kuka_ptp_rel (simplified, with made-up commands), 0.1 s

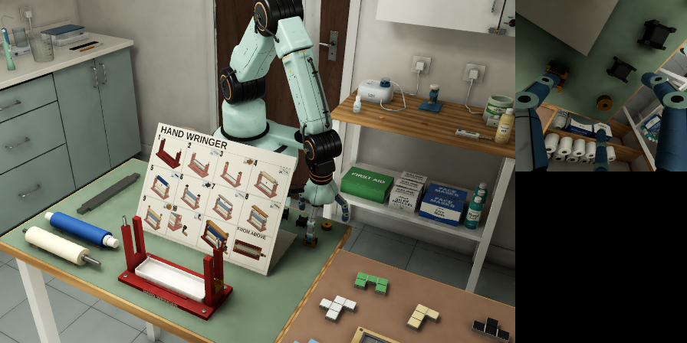R joints -55 35 112 3 36 -132, 211 380 38, -16 -2 -99, -98 -8 16, 128, tips 0 -73 147, 62 36 147, -62 36 147. Torso joints 301. Base. Camera 1256 749 816, -76 -41 -50, -48 88 1

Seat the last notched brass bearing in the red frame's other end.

PTP_REL {A1 -0.07, A2 -0.72, A3 0.00, A4 -0.05, A5 0.72, A6 0.13}
GRIP(128.0)
